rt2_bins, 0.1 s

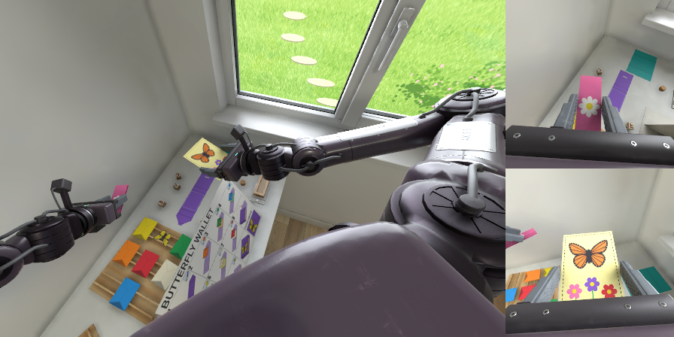R 494 -129 1147, 76 45 -47, 50 -86 -1, 90. L 553 174 1085, 67 -31 -67, -42 -91 0, 36. Base. Camera 122 -42 1602, 51 -29 -81, -50 -86 0

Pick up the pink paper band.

0 128 128 128 128 128 128 49 128 128 128 128 128 128 176 131 124 127
